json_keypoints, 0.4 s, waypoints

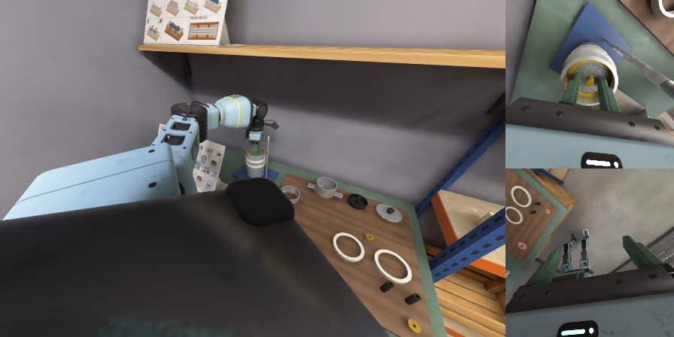R 431 -259 483, 0 -1 -100, 0 -100 1, 110. L 403 698 155, 0 0 -100, -57 -82 0, 30. Base. Head 64 38. Camera 85 78 599, 34 71 -62, 90 -44 0
{"right": {"points": [431.0, -258.3, 603.1, 431.2, -194.0, 482.7, 431.5, -324.0, 483.4]}, "left": {"points": [403.6, 698.0, 275.5, 389.1, 677.2, 155.5, 417.8, 718.7, 155.4]}, "base": [0.0, 0.0, 0.000], "head": [1.118, 0.664]}

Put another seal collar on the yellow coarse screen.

{"right": {"points": [431.0, -258.4, 603.0, 431.2, -194.1, 482.6, 431.5, -324.1, 483.3]}, "left": {"points": [398.0, 688.4, 308.9, 383.5, 667.6, 188.9, 412.2, 709.2, 188.9]}, "base": [0.2, 0.0, 0.000], "head": [1.116, 0.664]}
